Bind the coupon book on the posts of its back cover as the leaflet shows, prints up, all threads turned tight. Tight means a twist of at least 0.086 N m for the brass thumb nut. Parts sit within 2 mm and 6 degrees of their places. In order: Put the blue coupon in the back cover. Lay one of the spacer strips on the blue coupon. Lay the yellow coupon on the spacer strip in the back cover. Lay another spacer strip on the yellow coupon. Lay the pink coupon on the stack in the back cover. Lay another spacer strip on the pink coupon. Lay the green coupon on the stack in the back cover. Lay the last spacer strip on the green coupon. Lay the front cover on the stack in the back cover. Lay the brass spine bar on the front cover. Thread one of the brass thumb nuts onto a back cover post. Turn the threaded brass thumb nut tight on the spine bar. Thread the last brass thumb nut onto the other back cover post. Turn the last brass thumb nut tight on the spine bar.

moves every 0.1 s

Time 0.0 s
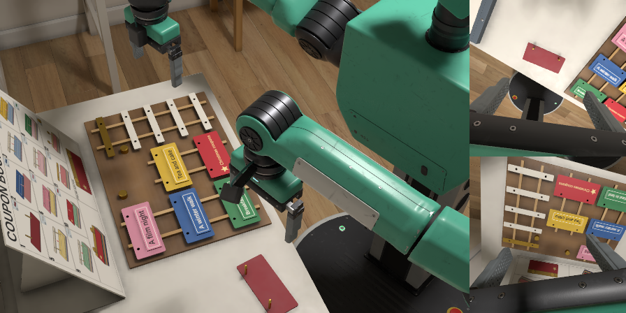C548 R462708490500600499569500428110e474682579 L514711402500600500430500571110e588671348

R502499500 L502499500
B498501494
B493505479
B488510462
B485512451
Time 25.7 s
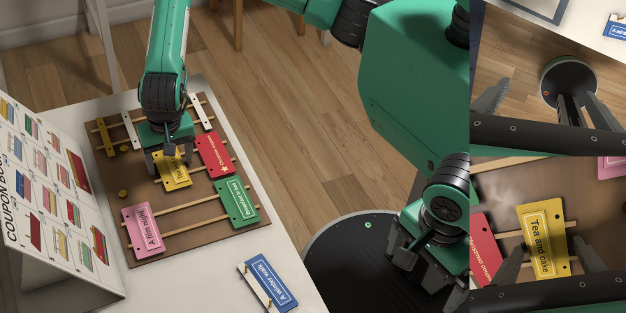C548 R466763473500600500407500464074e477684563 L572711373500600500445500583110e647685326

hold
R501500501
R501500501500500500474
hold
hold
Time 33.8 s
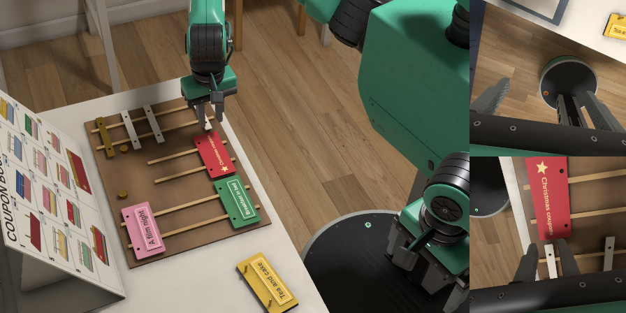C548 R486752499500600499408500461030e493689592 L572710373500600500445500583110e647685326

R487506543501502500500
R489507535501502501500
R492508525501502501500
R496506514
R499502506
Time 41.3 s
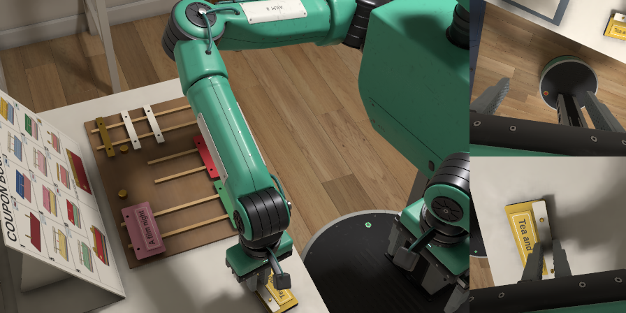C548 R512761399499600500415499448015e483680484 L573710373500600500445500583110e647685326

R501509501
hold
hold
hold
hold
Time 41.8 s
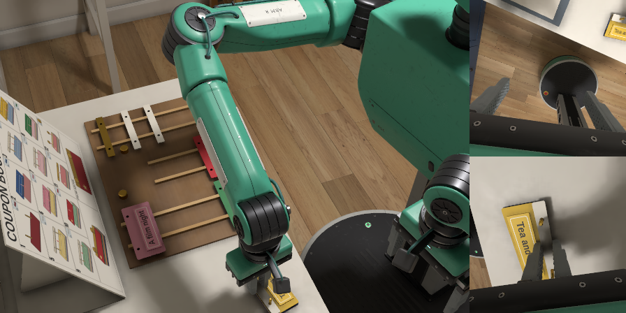C548 R512763399500600500415500448015e483681483 L572711372500600500445500583110e647685326

R500499502500500500510
R500499501500500500508
R500499501
hold
hold
hold
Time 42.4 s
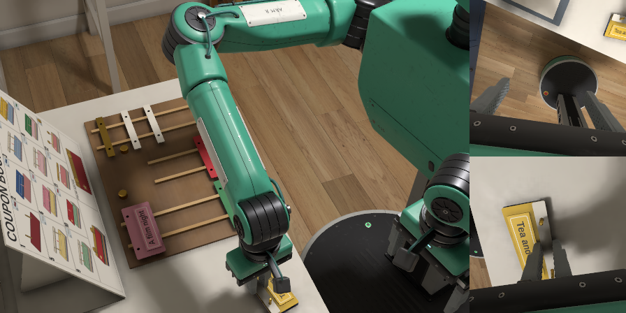C548 R512763399500600500415500448023e483681483 L572711372500600500445500583110e647685326

hold
hold
R500497501
R500487501e502492500
R499477502500501500540
R495477505500502500540
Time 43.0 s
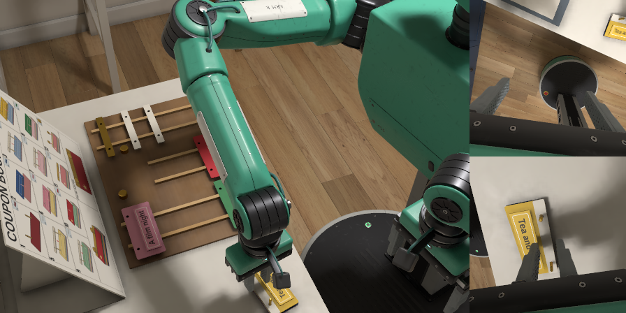C548 R512758399500600500414500448035e483678484 L572711372500600500445500583110e647685326

R488482508500502500539
R478487514500502500500
R469489520500503500500
R463492523500503500500
R461494523500503500500
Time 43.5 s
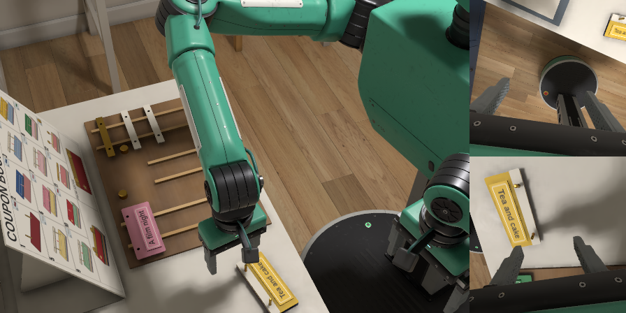C548 R498751407500600500412500453074e479675496 L572711372500600500445500583110e647685326

R460497524500503500500
R460498524500503500500e492502526
R460500524500503500500e493502524
R460501524500503500500
R460503524500503500500
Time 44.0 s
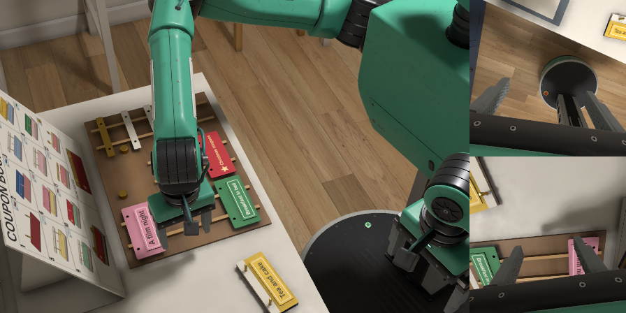C548 R476750420500600500409500458074e474677511 L572711372500600500445500583110e647685326

R461504524500503500500
R464506522500503500500
R468508519500503500500
R477510514500503501500
R486510509500503501500
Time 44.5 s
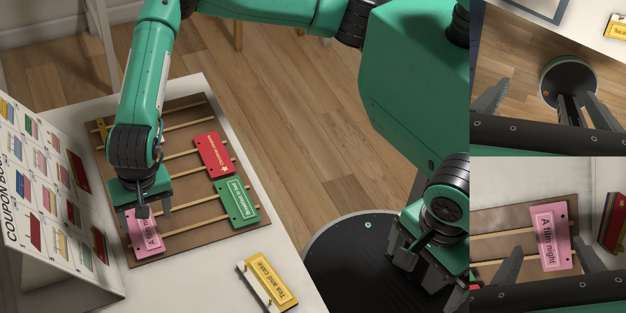C548 R457755430500600500407500463074e472681521 L572711372500600500445500583110e647685326

R494505504
R499501502
hold
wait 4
R502499501
hold
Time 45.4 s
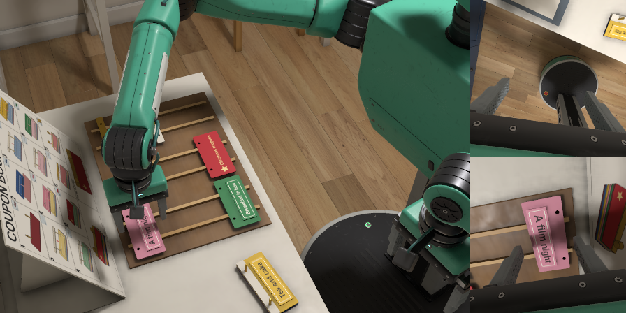C548 R456756431500600500407500464074e471682522 L572711372500600500445500583110e647685326

hold
hold
R499507500
R498514500
R499514501e500504495
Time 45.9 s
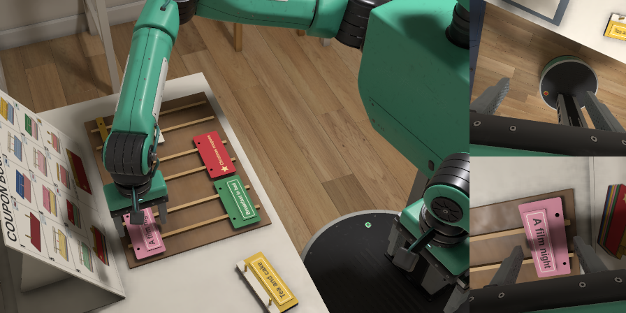C548 R455761431500600500407500464074e471684521 L572711372500600500445500583110e647685326

R500509501e500503495
R501504500
R500502501
R500501501
hold
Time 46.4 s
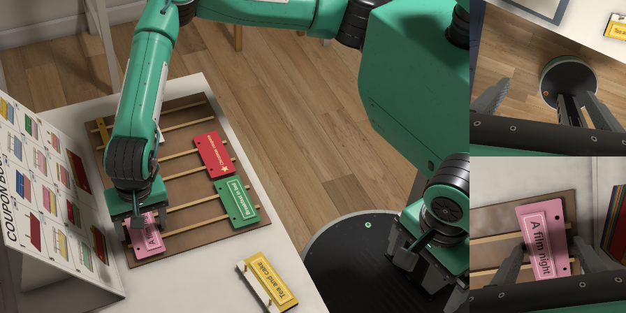C548 R455763431500600500407500464074e471685520 L572711372500600500445500583110e647685326

hold
R501499501500500500474
hold
hold
hold
R500498501
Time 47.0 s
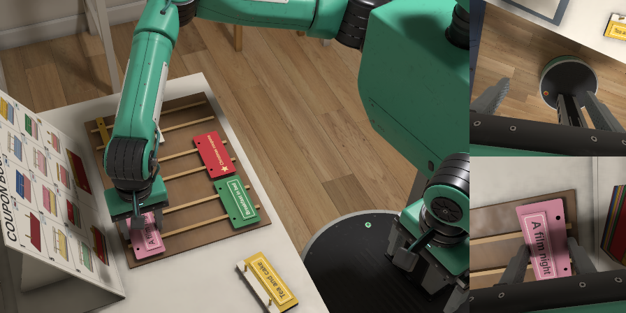C548 R455763431500600500407500464057e471685520 L572711372500600500445500583110e647685326

R500494501
R502489501
R507485499500498500500
R515484495500497500500
R527485489500497500500
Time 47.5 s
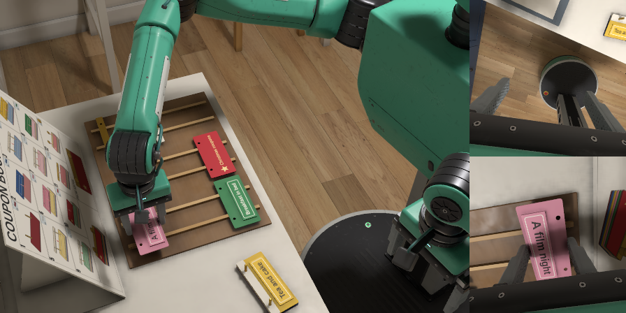C548 R458757430500600500407500462057e472682520 L572711373500600500445500583110e647685326

R536486485500497500500
R543489483500497500500
R546492483500497500500e506489478
R546494482500497500500
R546494482500497499500
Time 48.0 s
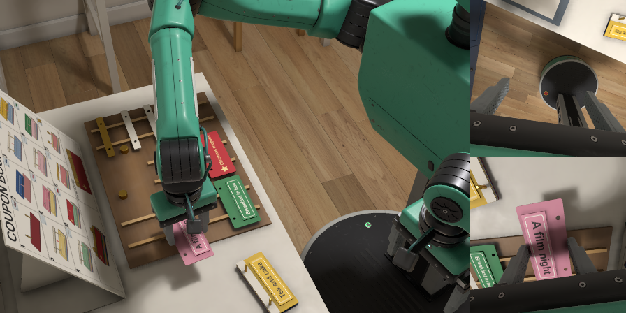C548 R481752420499600500410499457057e474676510 L572711372500600500445500583110e647685326

R547497482500497499500
R547498482
R547500482499497500500
R546501482499497500500
R542504484500497500500
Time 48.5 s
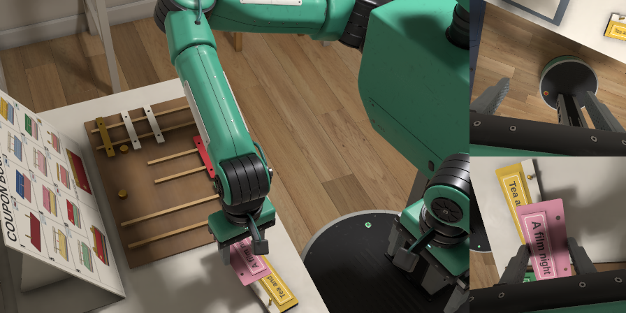C548 R507752409500600500412500452057e479674495 L572711372500600500445500583110e647685326

R537506486500497500500e512500472
R527508489500497499500
R518508494500497499500
R508505498
hold
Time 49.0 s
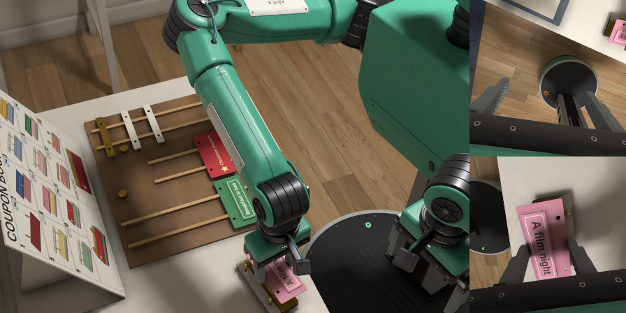C548 R520756403500600501415501448057e484675485 L572711372500600500445500583110e647685326

R500499502499500500500
hold
hold
R494501497
R488503494
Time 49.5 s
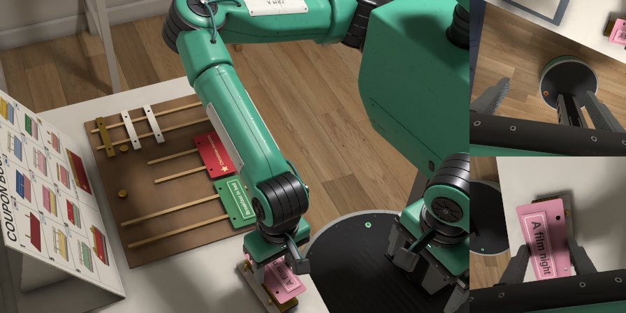C548 R519756403500600500415500448057e483676485 L572711372500600500445500583110e647685326

R491504496
R497503499
R501502501500500501500
R501502502
R500503502
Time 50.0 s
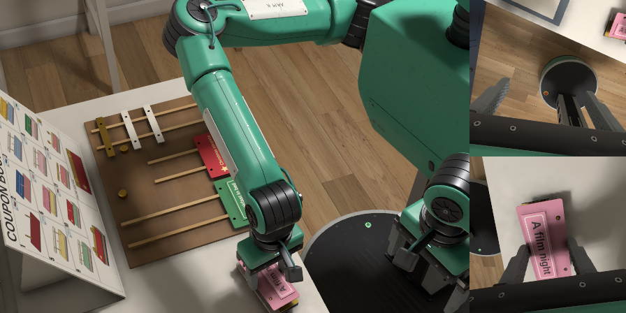C548 R517758401500600500415500448057e483677484 L572711372500600500445500583110e647685326

R500504502
R500508501
R501511501
R501507501
R500502501
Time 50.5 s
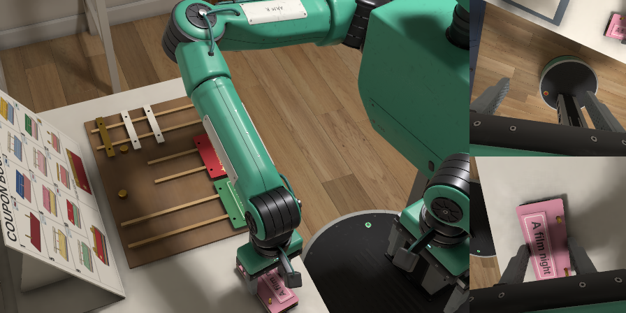C548 R517763401500600500415500448057e483680483 L572711372500600500445500583110e647685326

hold
hold
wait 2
R501499501500500500510
R501499502500500500508
hold
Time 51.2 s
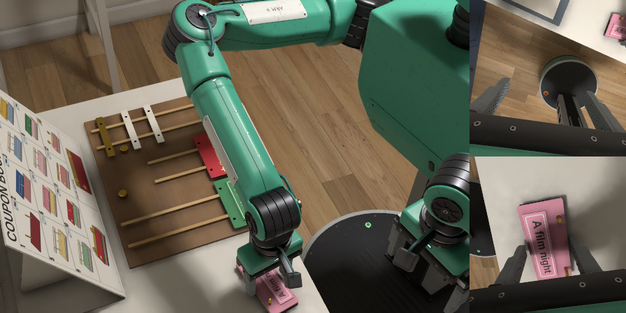C548 R517763401500600501415500448065e483680483 L572711372500600500445500583110e647685326

R500499501
R500493501
R500482501
R498477505499501500465
R494480513
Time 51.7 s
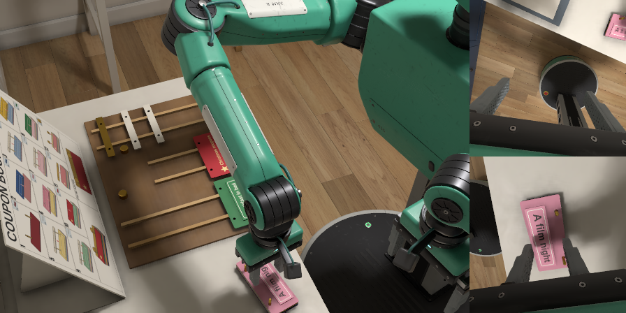C548 R516756403500600500414500449033e483677486 L572711372500600500445500583110e647685326

R487485523500502500500
R481489533e489491533
R477491540500502500500e487492541
R475493544500502500500e487496546
R474495546501502500500e488498549
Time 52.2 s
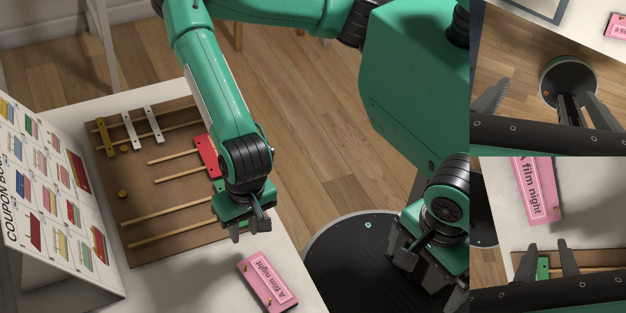C548 R504751422500600499413499452030e477672506 L572711372500600500445500583110e647685326

R474496546501502500500e491500548
R474497546500502500500e493502550
R474498546500502500500e496503550
R473498546501502500500e498505549
R473499546501502500500e501506548
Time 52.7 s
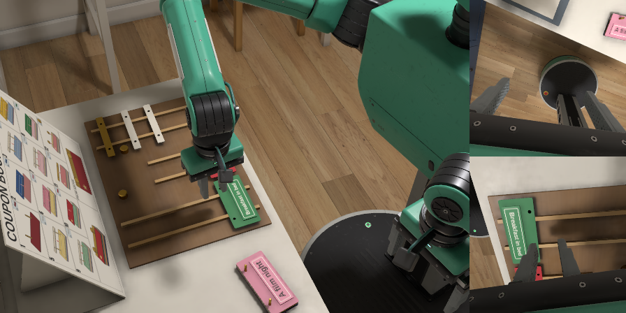C548 R489750448500600500411500455030e474673534 L572711372500600500445500583110e647685326

R474499546500502500500
R474499545500502500500
R474501546501502500500
R474501545501502500500e510511544
R474501545500502500500e513510542
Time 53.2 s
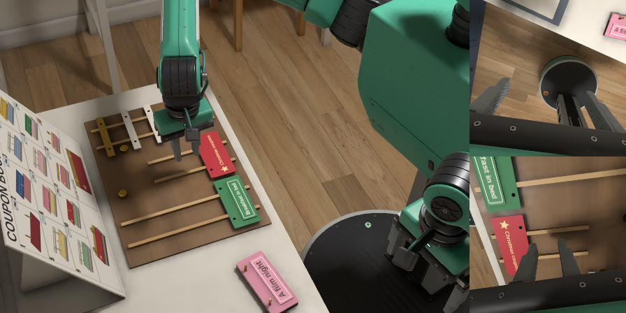C548 R474750473500600500409500458030e478679562 L572711373500600500445500583110e647685326

R474502545500502500500e515511542
R474503545e515514537
R474503545501502500500e516514535
R476504543e516513531
R478506539500502500500
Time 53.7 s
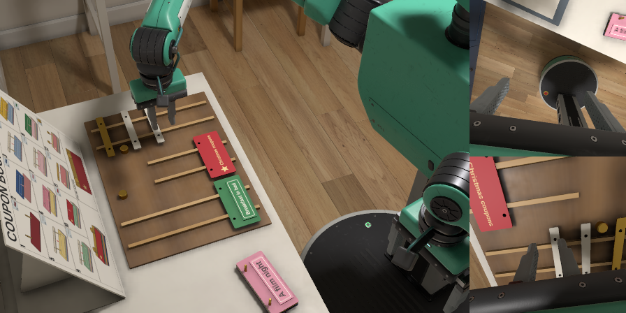C548 R460753497500600500408500461030e487686584 L572711373500600500445500583110e647685326

R482507532500502500500
R488508522501502501500
R493506512501502501500
R497502505
R500500501
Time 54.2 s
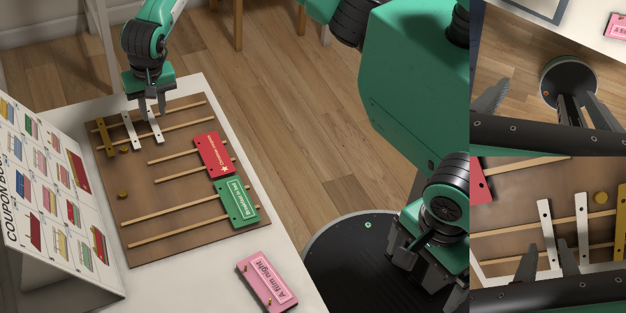C548 R454756506500600500407500464030e492691591 L572711373500600500445500583110e647685326

hold
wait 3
R501498499
hold
hold
hold
